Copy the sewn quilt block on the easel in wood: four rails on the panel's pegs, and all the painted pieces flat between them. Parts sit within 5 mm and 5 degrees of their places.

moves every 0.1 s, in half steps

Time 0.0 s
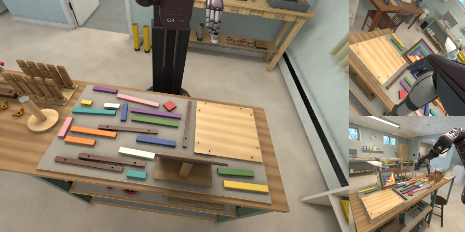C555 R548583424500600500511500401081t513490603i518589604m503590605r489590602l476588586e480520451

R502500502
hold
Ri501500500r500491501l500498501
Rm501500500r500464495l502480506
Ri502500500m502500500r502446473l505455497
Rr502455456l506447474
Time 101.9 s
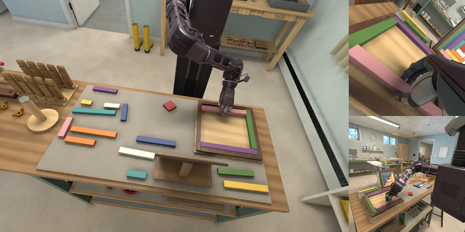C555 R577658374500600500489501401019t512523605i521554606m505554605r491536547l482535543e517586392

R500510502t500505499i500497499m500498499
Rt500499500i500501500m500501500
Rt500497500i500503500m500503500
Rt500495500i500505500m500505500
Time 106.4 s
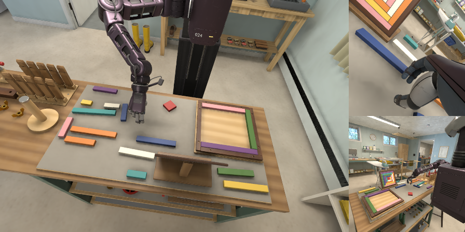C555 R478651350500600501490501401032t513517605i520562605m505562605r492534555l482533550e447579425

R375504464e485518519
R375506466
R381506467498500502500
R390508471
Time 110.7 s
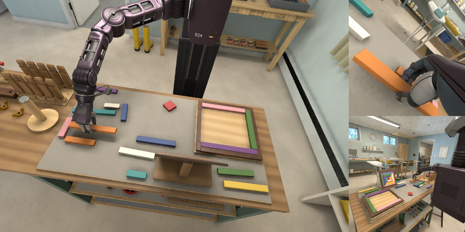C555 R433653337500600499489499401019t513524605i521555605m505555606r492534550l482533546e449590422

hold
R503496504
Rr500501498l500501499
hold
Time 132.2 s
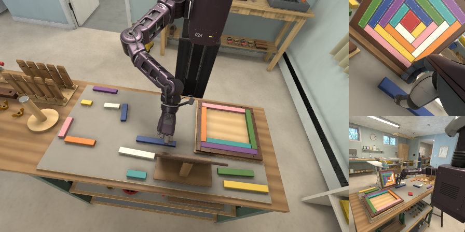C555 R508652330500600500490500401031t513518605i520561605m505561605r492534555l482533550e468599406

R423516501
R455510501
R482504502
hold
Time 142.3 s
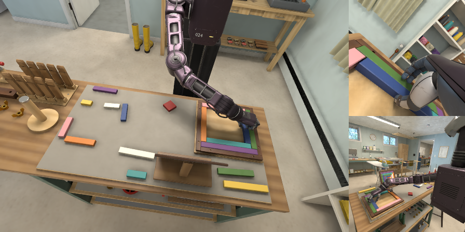C555 R600657352534594496593465490032t512518604i520562605m506561605r492534555l482533550e514615398

R490490502501500506500
R496478503503500514500t500499501
R505464503503500526500
R511456502503500536500t500501500i500499500
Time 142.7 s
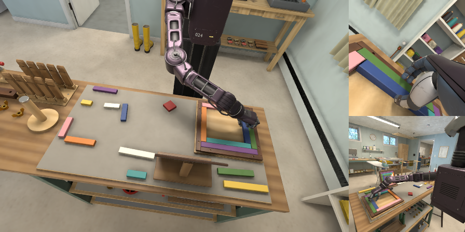C555 R598654352526597497596474490032t512517605i520562605m506561605r492534555l482533550e514608395

R510466500504500538500t500501500
R506484501503500534500t500501500
R504496501503500524500t500499500
R502498502501500516500
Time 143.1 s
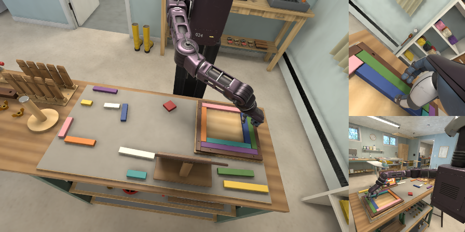C555 R599650352504600499599496489031t513518605i520561605m506561605r492534555l482533550e523598394

hold
hold
B500500501
B502504509
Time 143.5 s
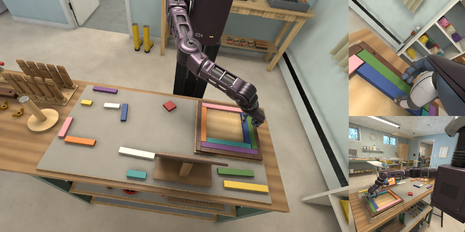C555 R599649352501600500599499489032t512517604i520561605m506561605r492534555l482533550e525598394

B506511523
B511519540
B514527555
B516532566
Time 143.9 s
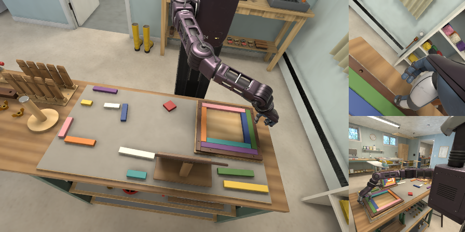C555 R618649353501600499600499499032t512517604i520561605m506561605r492534555l482533550e540598388

R504502500500500502500 B517535571
R500498504 B518536574
B517535571
B516532565
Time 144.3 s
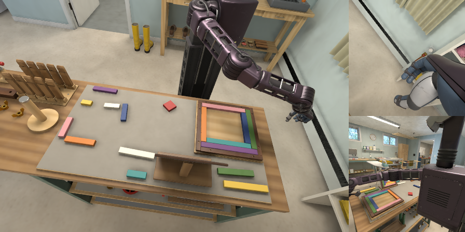C555 R657649361500600500598500520032t512517604i520561605m506561605r492534555l482533550e574597379

B513526552
B510519539
B505510521
hold
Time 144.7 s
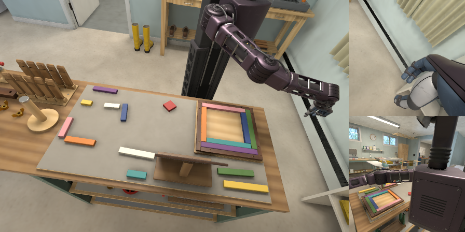C555 R679650370500600500595500531032t512517604i520561605m506561605r492534555l482533550e594597378

hold
hold
hold
hold
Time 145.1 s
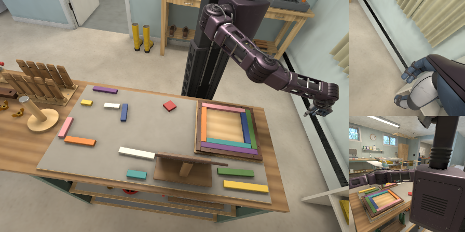C555 R678649370500600500595500531032t512517604i520561605m506561605r492534555l482533550e594597378

hold
hold
hold
R477496482500514500500
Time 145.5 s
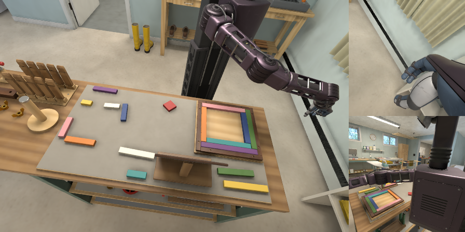C555 R678649370500600500595500531032t512517604i520561605m506561605r492534555l482533550e594597378

R454494461500528500500
R425494435500544500500e409492448
R411494424500552500500
R402496416500558500500
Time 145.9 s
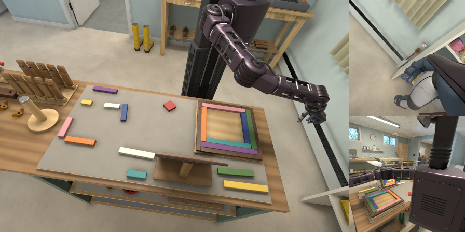C555 R664648357500600500600500501032t512517604i520561605m506561605r492534555l482533550e579596369

R404498416500558500500
R404502418500558500500
R406502419500558500500
R404504416500558500500e427486489
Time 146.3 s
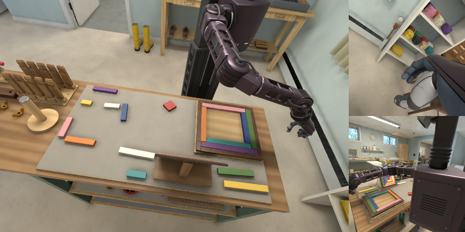C555 R645649340500600500593499462032t512517604i520561605m506561605r492534555l482533550e561592364

R405504414502558500500e436490493
R404504416500558500500e444492495
R406504419500558502500e449496499
R406504417500560502500e454498502
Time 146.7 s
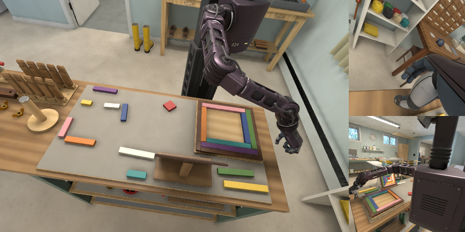C555 R625650323500600500571500429032t512517604i520561605m506561605r492534555l482533550e548591363

R406504417500558500500e463502502
R406506419500558500500e471502502
R406506419500558502500
R404506416500560502500
